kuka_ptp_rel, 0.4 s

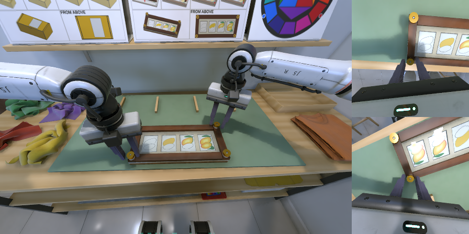R joints 96 38 -93 97 -85 91 -95, 479 -175 68, 0 0 -100, 46 89 0, 36. L joints 113 44 -109 128 -78 78 94, 340 157 68, 0 0 -100, 24 -97 0, 36. Torso joints 272. Base. Head 0 46. Camera 151 0 442, 70 0 -72, 0 -100 0

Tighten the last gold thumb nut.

R: PTP_REL {A1 -0.04, A2 -0.08, A3 0.08, A4 -0.11, A5 0.03, A6 0.12, A7 -1.68}
R: GRIP(0.1)
L: PTP_REL {A1 -0.03, A2 0.08, A3 -0.02, A4 0.01, A5 0.01, A6 -0.03, A7 1.55}
L: GRIP(0.0)
